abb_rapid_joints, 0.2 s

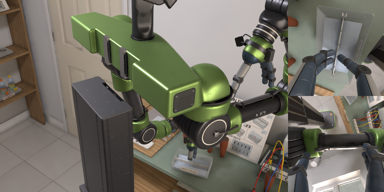R joints 4 80 131 3 109 -2, 245 -237 1645, 0 0 -100, 100 0 0, 126, tips 0 -75 146, 12 74 147, -12 74 147. L joints 5 8 76 22 -112 36, 471 220 914, 9 3 -100, -77 -63 -8, 7, tips 0 12 145, 12 -11 146, -12 -12 147. Torso joints 842. Base. Camera -432 -760 2128, 45 72 -54, 85 -53 0
T_ROB_R: MoveAbsJ [3.9,80.0,131.2,2.7,108.9,-2.2], vmax, fine, tool0;
T_ROB_R: g_MoveTo 126.1;
T_ROB_R: Set_thumb [0.0,-74.9,145.6];
T_ROB_R: Set_index [11.5,73.6,146.7];
T_ROB_R: Set_middle [-11.5,73.6,146.7];
T_ROB_L: MoveAbsJ [5.2,7.7,76.2,21.8,-111.8,36.2], vmax, fine, tool0;
T_ROB_L: g_MoveTo 6.8;
T_ROB_L: Set_thumb [0.0,12.1,144.9];
T_ROB_L: Set_index [11.5,-11.2,146.4];
T_ROB_L: Set_middle [-11.5,-12.4,146.6];
Set_torso [841.6];
Set_base [0.0,0.0,0.0];

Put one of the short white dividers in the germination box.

T_ROB_R: MoveAbsJ [3.8,80.0,131.1,2.6,108.9,-2.1], vmax, fine, tool0;
T_ROB_L: MoveAbsJ [13.9,4.0,83.7,28.8,-111.9,49.1], vmax, fine, tool0;
T_ROB_L: g_MoveTo 8.2;
T_ROB_L: Set_thumb [0.0,12.5,145.0];
T_ROB_L: Set_index [11.5,-11.5,146.9];
T_ROB_L: Set_middle [-11.5,-12.3,146.7];
Set_base [0.0,-0.1,0.0];
